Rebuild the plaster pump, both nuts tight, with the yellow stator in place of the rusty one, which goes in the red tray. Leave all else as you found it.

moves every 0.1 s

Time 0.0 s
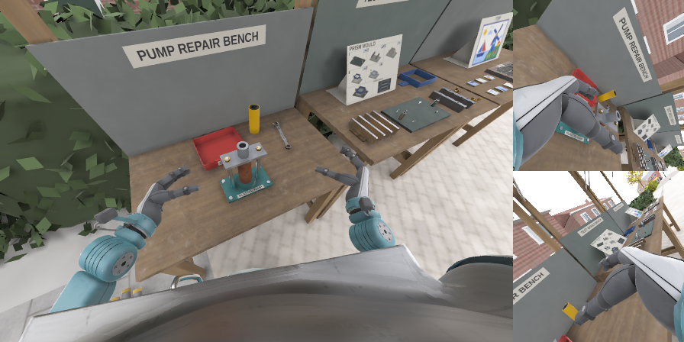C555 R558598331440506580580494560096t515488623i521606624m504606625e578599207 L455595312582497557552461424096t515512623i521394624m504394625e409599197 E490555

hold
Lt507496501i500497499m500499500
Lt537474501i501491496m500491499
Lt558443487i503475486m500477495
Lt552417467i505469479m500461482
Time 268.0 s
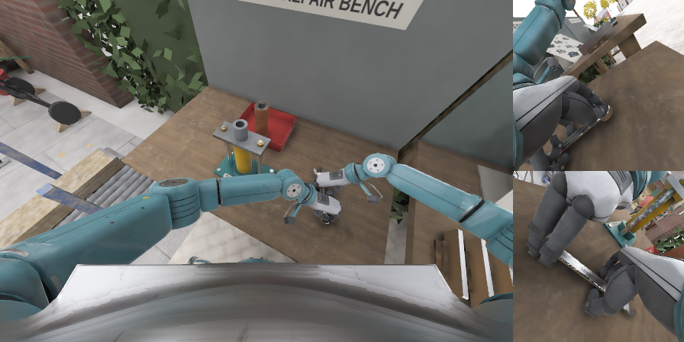C558 R561647318500600500402500522020t517522607i517572608m506544578e618575258 L559643293525596492404526511000t520449619i521438627m503441628e457586284 E500558

L499505499t502478486i498525490m501507497
Rm500500497 L500503499501500500500t502476484i499527489m501509496
Lt503473481i500530487m501510496
Lt504474482
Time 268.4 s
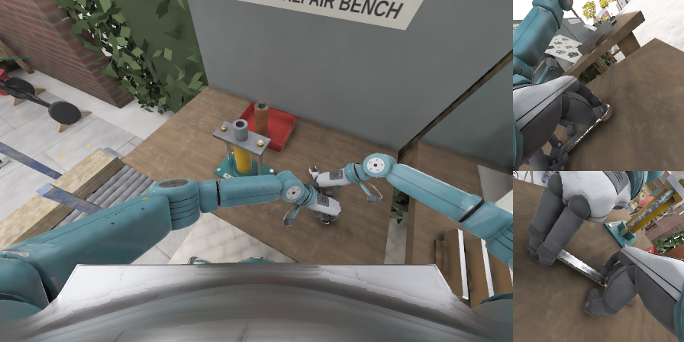C558 R561647318500600500402500522020t517522607i517572608m506544575e618575258 L559643293526596494404526511000t520448619i520438627m504442627e457586284 E500558

hold
R499500500 Lt502480487i499523491m500507497
R497499500 L500502499t500493496i500508498m500502499
R495498500 L502501499t500501500i500499500m500499500
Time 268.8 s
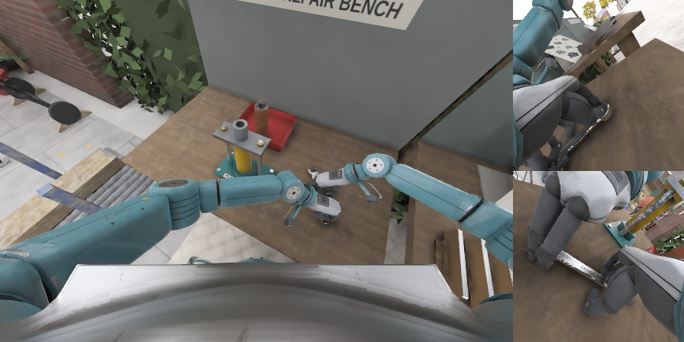C558 R561647318500600500402500522020t517522607i517572608m506544575e618575258 L560643293526596494404526511000t520449619i519437627m503442627e457586284 E500558

R496499501500498501500 Lt500501500i501499500m500498500
R497499500501496502500 L502500500t500501500i500498500m500497500
R499500500501495502500 L501498500t500502500i500498500m500497500
R499500500500494502500 L500496500t499506501i500497499m500495500
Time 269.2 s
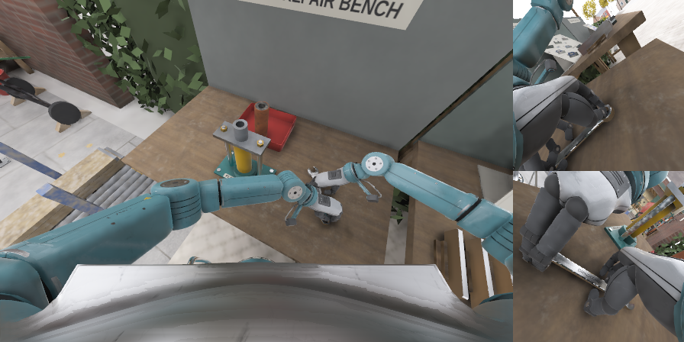C558 R559647318498600501401497516020t517522607i517572608m506544575e618576259 L560643292525596493404526511000t520451619i520434628m503439627e458586284 E500558

R499500501500494502500 L498495500t497512503i501501498m501498499
R499500501501494502500 L497495501t496512504i501503498m501500499
R500500500501494502500 L497494501t496511504i501504499
R499500500500494502500 L498491501t496510503i501503500
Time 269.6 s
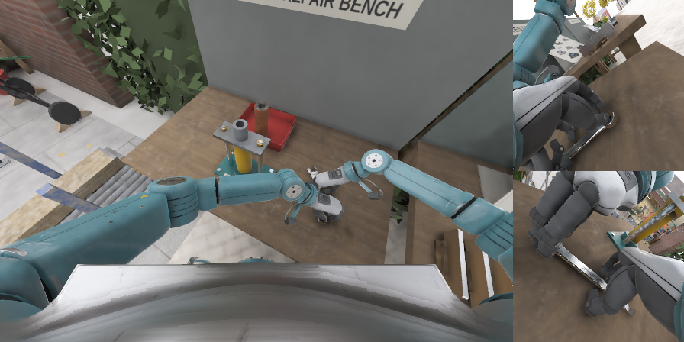C558 R559647318494600501400494507020t517522607i517572608m506544575e616576260 L559640293525597493404526511011t516464624i521437626m504438626e456585285 E500558

R499500501500495503500 L498485501m500501499
R499500501500495502500 L498478501t499503501i500502500
R500500500500497501500 L497472500t500499500
L495466500
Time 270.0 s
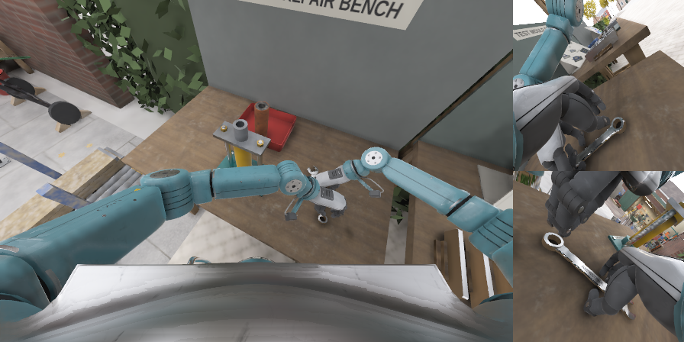C558 R559647319492600501400492502020t517522607i517572608m506544575e615577261 L558630293525597493404526511014t515468625i521439626m504439625e454583288 E500558

L488460499500497499500
L480453499500494499500
L475450498500492499500
L473450497501491499500
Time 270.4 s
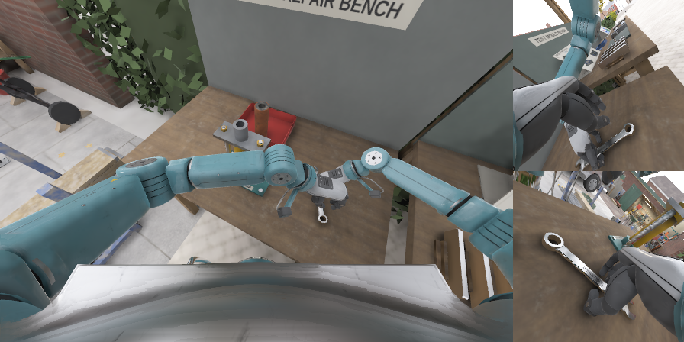C558 R559647319492600501400492502020t517522607i517572608m506544575e615577261 L550610293527596496404527503013t515467625i521439626m504439625e443579293 E500558

L472451498501491499500e472488508
L470453499500492499500e473486508
L465458503500492499500e469487505
L459465507500491499500e463488501
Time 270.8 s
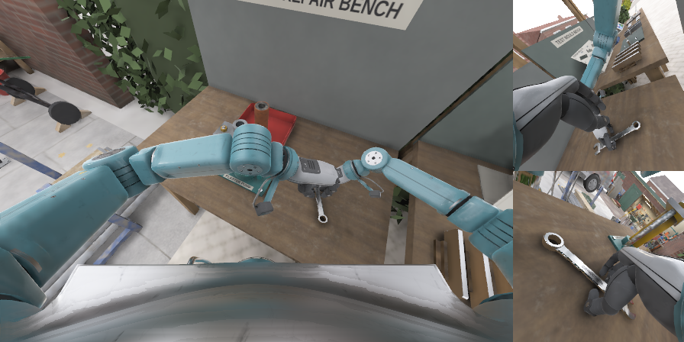C558 R559647319492600501400492502020t517522607i517572608m506544575e615577261 L536592293529596501405529490013t515467625i521439626m504439625e431574296 E500558

L454473512500491499500e457489497
L452481515500492499500e453489492
L451485516501492499500e451489488
L451486517501492499500
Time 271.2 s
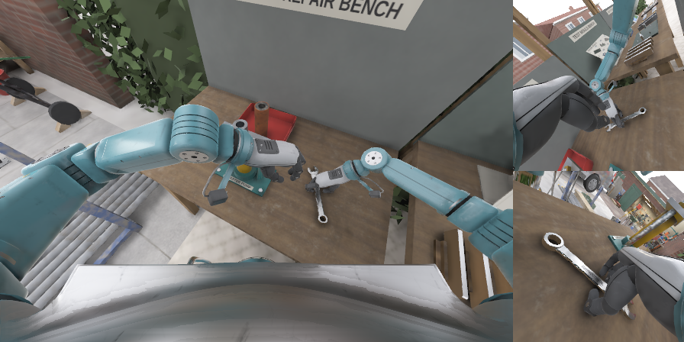C558 R559647319492600501400492502020t517522607i517572608m506544575e615577261 L515583300531595506407532479013t515467625i521439626m504439625e412569293 E500558

L450486517500492499500
L450485517500492499500
L450486517501492499500
L451486517501491499500
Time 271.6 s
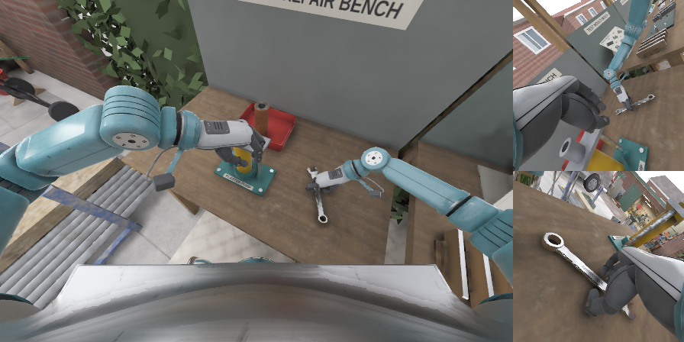C558 R559647319492600501400492502020t517522607i517572608m506544575e615577261 L494577307532594511411534468013t515467625i521439626m504439625e392562283 E500558

L451486518501491499500
L450486517500492499500
L450486517500492499500
L450485518501492499500
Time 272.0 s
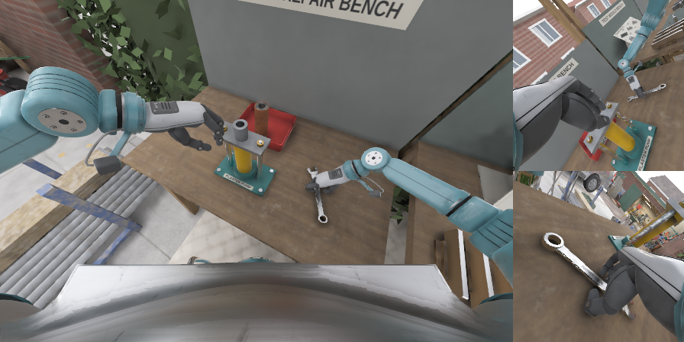C558 R559647319492600501400492502020t517522607i517572608m506544575e615577261 L473571315532594516417535458013t515467625i521439626m504439625e376553268 E500558

L451485518501492499500
L452486517501492499500
L458488515500493499500
L468491511500494499500
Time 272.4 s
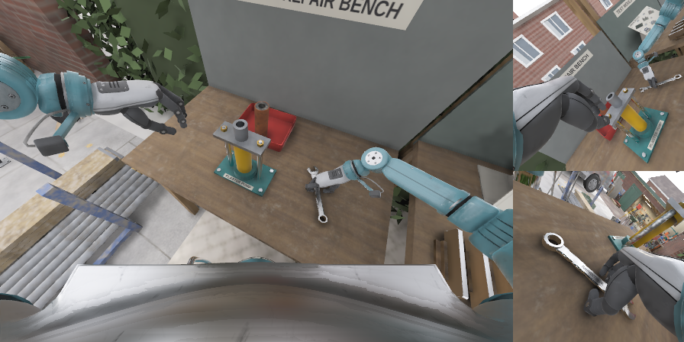C558 R559647319492600501400492502020t517522607i517572608m506544575e615577261 L454565322532593520422537449013t515467625i521439626m504439625e369544254 E500558

L483496506
L494499502
hold
hold
R497502500
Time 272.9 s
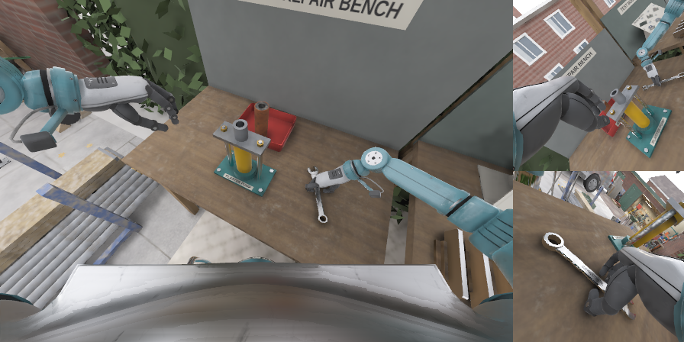C558 R559647319492600501400492502020t517522607i517572608m506544575e615577261 L451564323531593521423538448013t515467625i521439626m504439625e367542251 E500558

R495504501
hold
hold
hold
Rt500505500i500495500
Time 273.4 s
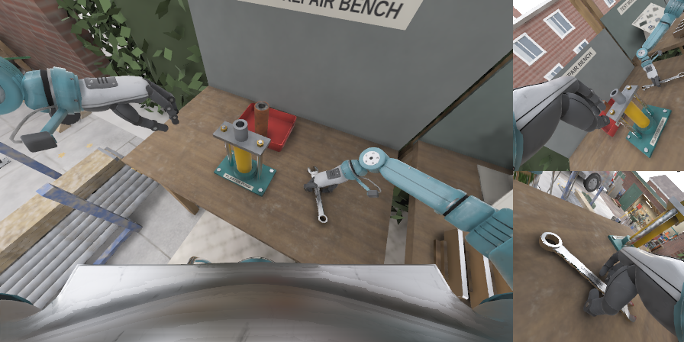C558 R557647319492600501400492502020t517522606i517572608m506544575e614578262 L451564323531593521423538448013t515467625i521439626m504439625e367542251 E500558

hold
Ri501495500
Ri501495500
Ri501495500
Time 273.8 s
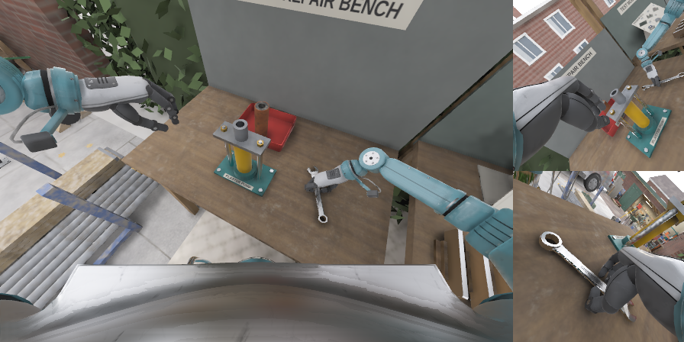C558 R557648319492600501400492502013t517527606i518566608m506544575e614578262 L451564323531593521423538448013t515467625i521439626m504439625e367542251 E500558

Rt501502501i501495500
Rt501503501i500495500
Rt501504501i500495500
Ri499500500
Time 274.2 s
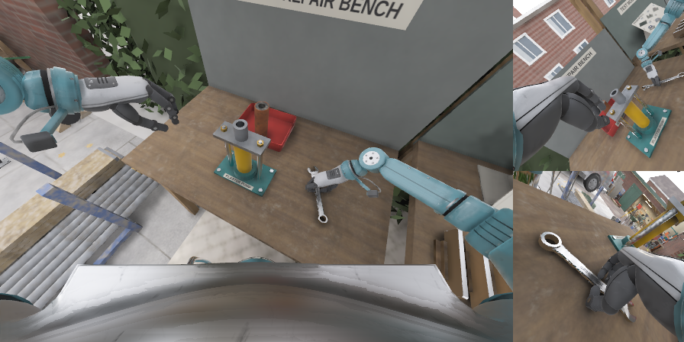C558 R557647319492600501400492502008t517529606i518561608m506544575e614578262 L451564323531593521423538448013t515467625i521439626m504439625e368542251 E500558

R500502499t500500499i500499499m500500499
Rt500502499i501496498m500500498
Rt500504498i501493497m500500497
Rt501504499i501494497m500500497
Rt501505498i501493497m500500497
Rm500500497
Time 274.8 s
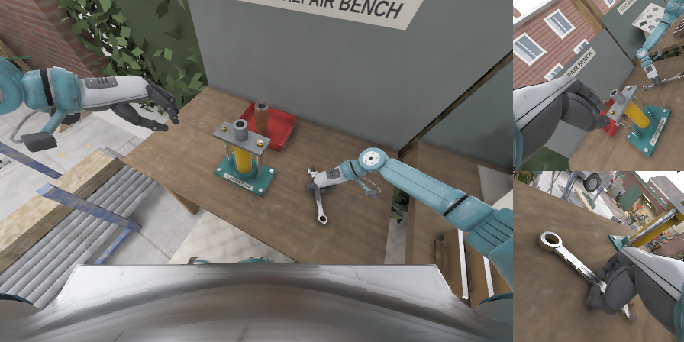C558 R557648319492600501400492502006t518531606i518560608m507544571e614578262 L451564323531593521423538448013t515467625i521439626m504439625e368542251 E500558

Rm500500497
R500500499m500500497
R501497499
R501494500m500500497
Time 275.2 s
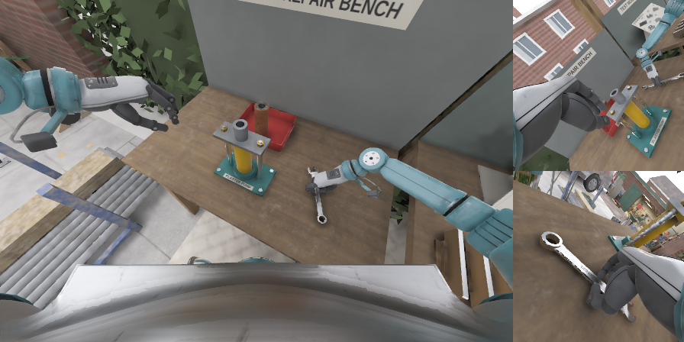C558 R557647319492600501400492502005t518532606i518561608m507544568e615578261 L451564323531593521423538448013t515467625i521439626m504439625e368542251 E500558

R500492500t499502499i501494497m500500497
R499491500t499501499i501495498
R500491500
R500490501m500500501
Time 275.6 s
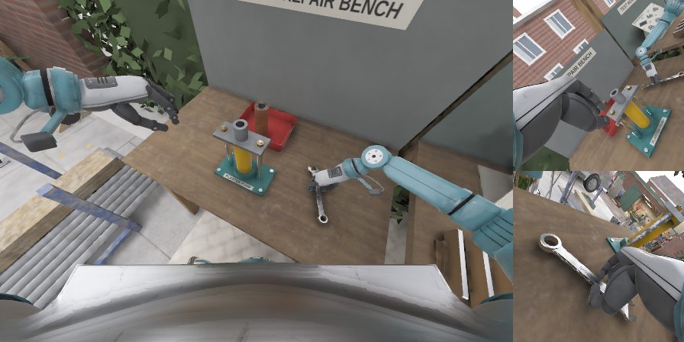C558 R557644319492600501400492502006t518531607i518560609m507544565e616576261 L451564323531593521423538448013t515467625i521439626m504439625e367542251 E500558

R500489500
R500487500
R500484500
R500486500
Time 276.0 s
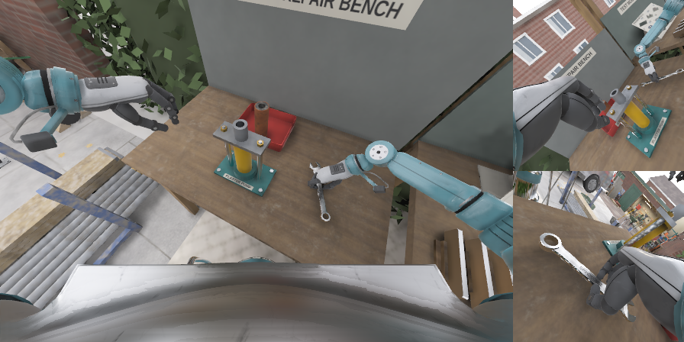C558 R557639319492600501400492502006t518531607i518560609m507544566e617574261 L451564323531593521423538448013t515467625i521439626m504439625e367542251 E500558

hold
hold
hold
R503503503500502500500
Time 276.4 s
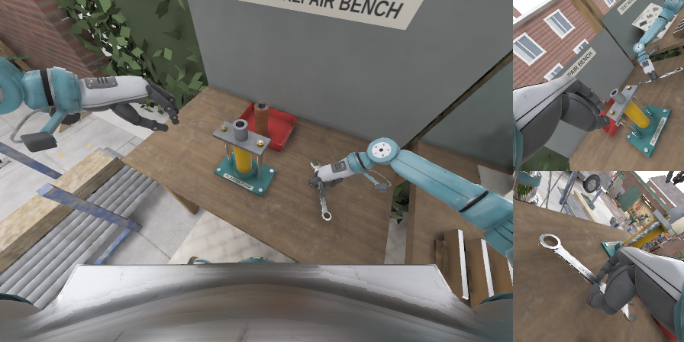C558 R557637319492600501400492502006t518531607i518560609m507544566e618574261 L451564323531593521423538448013t515467625i521439626m504439625e367542251 E500558

R506506507500504500500
R510510511500506500500
R512511514500508499500
R516508518500511499500
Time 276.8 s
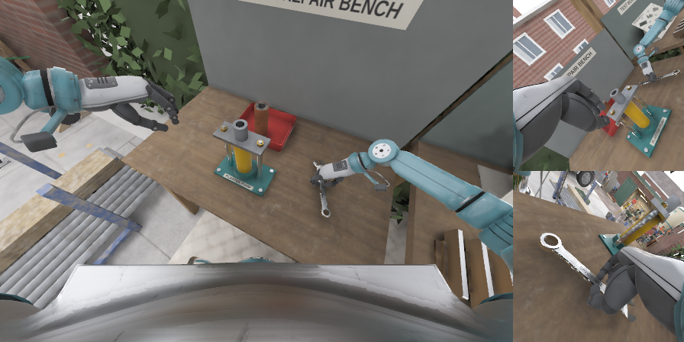C558 R561641323492600501401492510006t518531607i518560609m507544566e617575261 L451564323531593521423538448013t515467625i521439626m504439625e367542251 E500558

R520504522500513499500
R522501524499514499500
R522500524499514498500
R521500524499514498500
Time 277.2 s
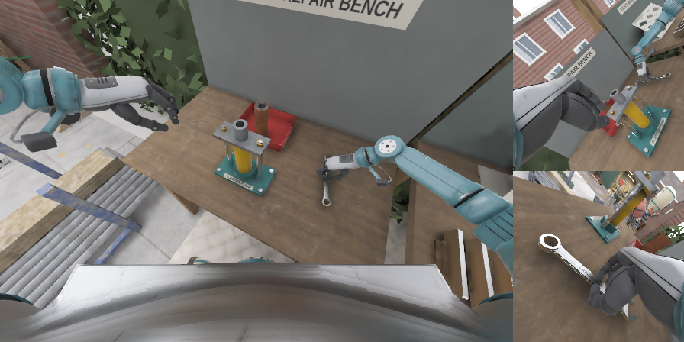C558 R570642333494600501405494529006t518531607i518560609m507544566e616575263 L451564323531593521423538448013t515467625i521439626m504439625e367542251 E500558

R521501524500514498500
R522500524500514499500
R522501523500514499500
R521501523499514499500
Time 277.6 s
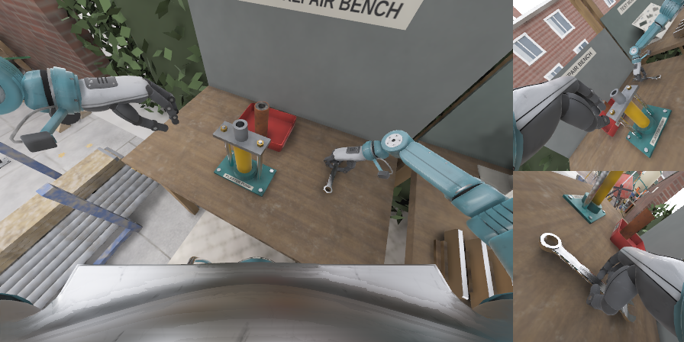C558 R579642343496600501413496548006t518531607i518560609m507544566e614575266 L451564323531593521423538448013t515467625i521439626m504439625e367542251 E500558

R519502522499513498500
R513503515500509499500
R507504508
R503505503500502499500
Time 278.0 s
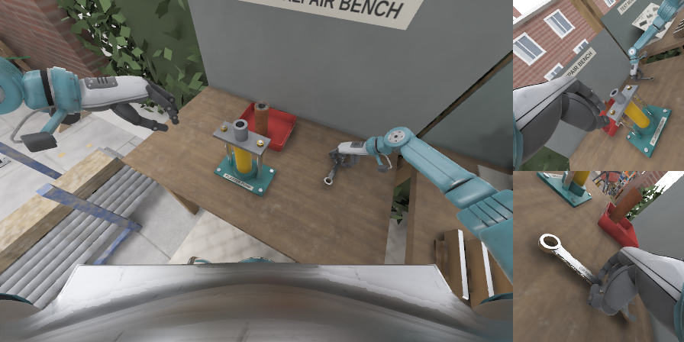C558 R585644349497600501420497559006t518531607i518560609m507544566e612575270 L451564323531593521423538448013t515467625i521439626m504439625e367542251 E500558

R502505503
R502504502500501499500
R502503502501501500500
hold
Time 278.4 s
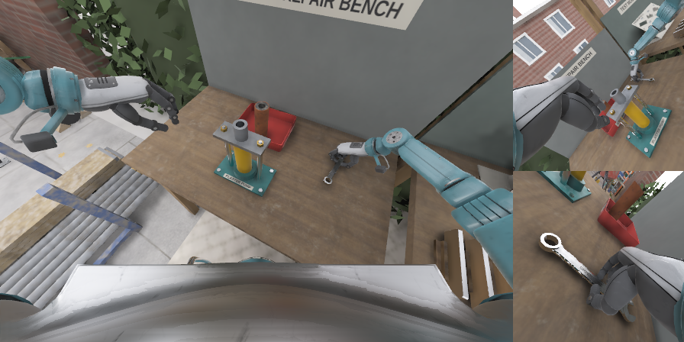C558 R586646350498600501421498561006t518531607i518560609m507544566e610576270 L451564323531593521423538448013t515467625i521439626m504439625e367542251 E500558

hold
hold
R500502500
R500504500
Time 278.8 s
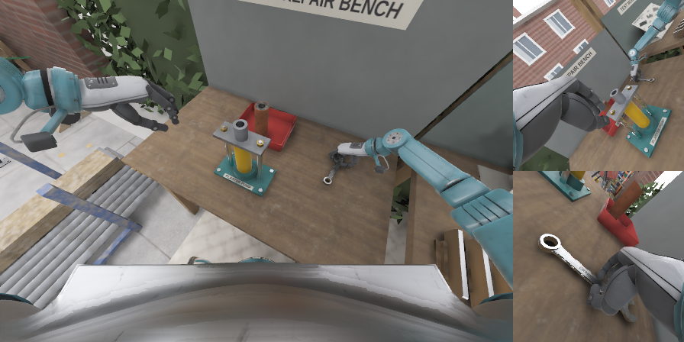C558 R586646350498600502421498561006t518531607i518560609m507544566e610576270 L451564323531593521423538448013t515467625i521439626m504439625e367542251 E500558

hold
hold
hold
R500501500t499501499i500497499
Rt500500501i500499500
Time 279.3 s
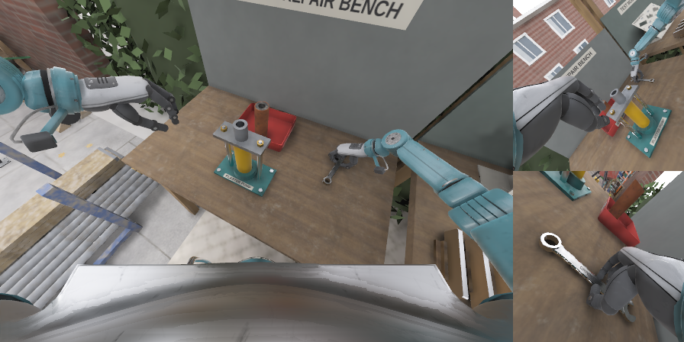C558 R586647351498600502421497561006t518531607i518560609m507544566e610576271 L451564323531593521423538448013t515467625i521439626m504439625e367542251 E500558

Rt500499500i500501500
R500501499499500500500t500498500i500502500
Rt500497501i500503500
Rt500496501i500503500
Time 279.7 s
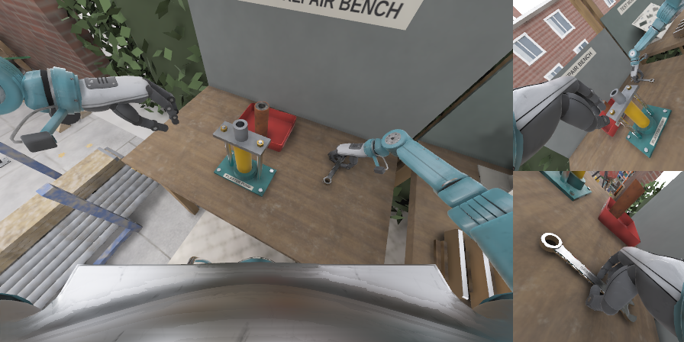C558 R586647350498600501421498561010t517529607i518563609m507544566e610576271 L451564323531593521423538448013t515467625i521439626m504439625e367542251 E500558

Rt499492500i499510499m500500503
Rt499494499i499508499m500499505
Rt499497499i499505499m500500506
Rm500500505
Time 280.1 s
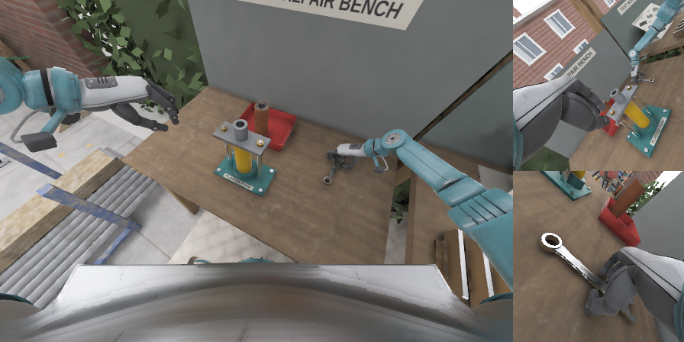C558 R586647350498600501421498561019t517523607i517571608m507543571e610576271 L451564323531593521423538448013t515467625i521439626m504439625e367542251 E500558

R500498500t500501500e503496501
R500495500m500500502
R500491501
R500487500
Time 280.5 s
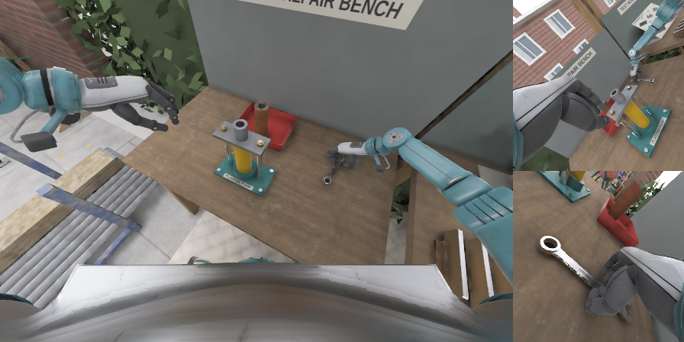C558 R586645350498600501421498561019t517523607i517571608m507544574e611575271 L451564323531593521423538448013t515467625i521439626m504439625e367542251 E500558

R500478500
R500468499
R499462495501500501500
R498460488502500502500
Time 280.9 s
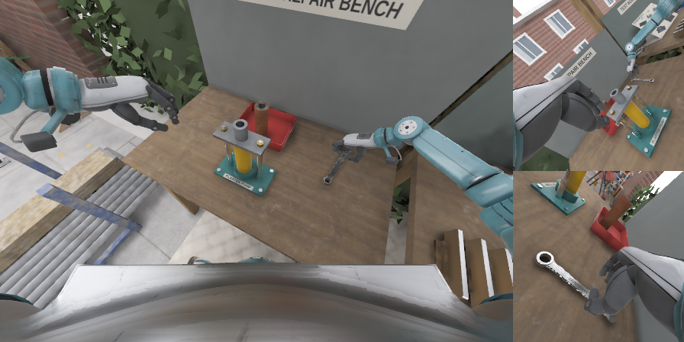C558 R586631349498600502421497561019t517523607i517571608m507544574e617570268 L451564323531593521423538448013t515467625i521439626m504439625e368542251 E500558

R496461480503499504500
R495462474504499506500
R494464470504499506500
R494464469504499506500
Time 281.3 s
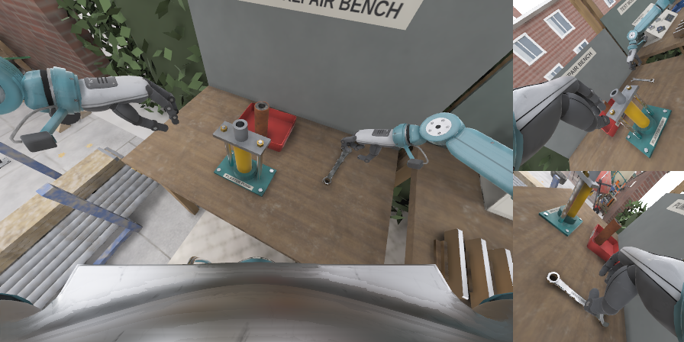C558 R583615338491599508421488560019t517523607i517571608m507544574e627561256 L451564323531593521423538448013t515467625i521439626m504439625e367542251 E500558

R495467471504499506500
R496473476503499505500
R497482484502499504500
hold
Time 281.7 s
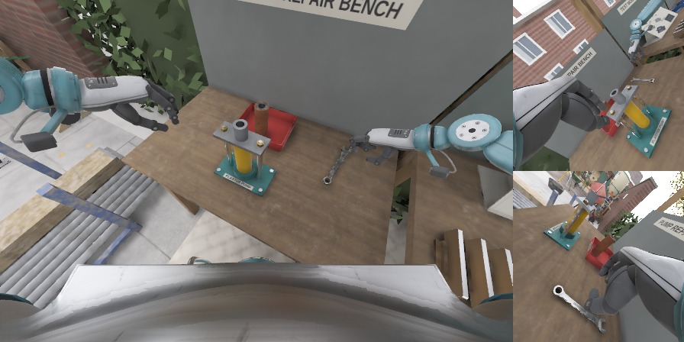C558 R581605329484598512421480558019t517523607i517571608m507544574e633551246 L451564323531593521423538448013t515467625i521439626m504439625e368542251 E500558

R499499499
hold
R500500500
hold
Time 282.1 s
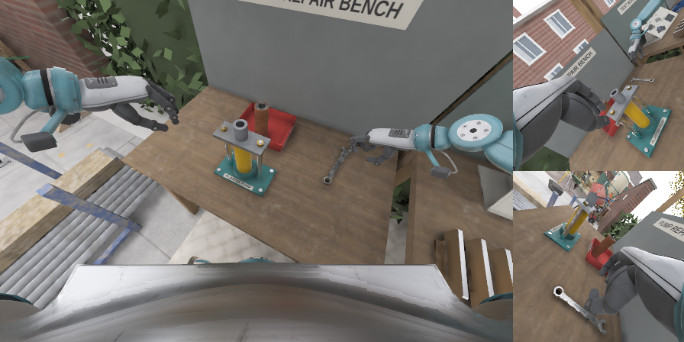C558 R581605329484598512421480558019t517523607i517571608m507544574e633551246 L451564323531593521423538448013t515467625i521439626m504439625e367542251 E500558

hold
hold
hold
hold
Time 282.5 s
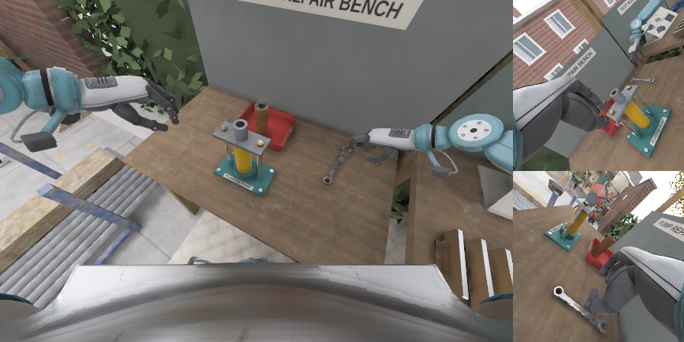C558 R581605329484598512421480558019t517523607i517571608m507544574e633551246 L451564323531593521423538448013t515467625i521439626m504439625e368542251 E500558

done
